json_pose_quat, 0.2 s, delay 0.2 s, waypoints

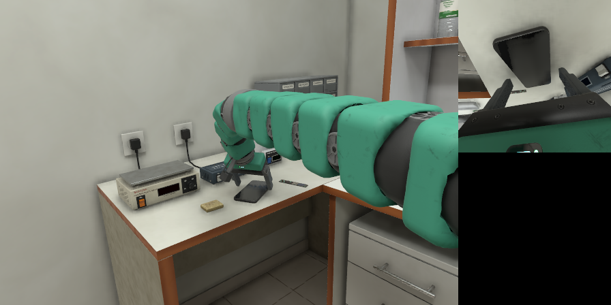R 828 325 28, 50 -15 -85, 29 96 0, 95. Camera -53 229 380, 95 18 -27, 17 -98 -6
{"arm": {"position": [0.828, 0.325, 0.028], "rotation": [0.269, 0.141, 0.952, -0.041], "gripper": 0.095}}

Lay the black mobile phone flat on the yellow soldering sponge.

{"arm": {"position": [0.827, 0.325, 0.026], "gripper": 0.092}}
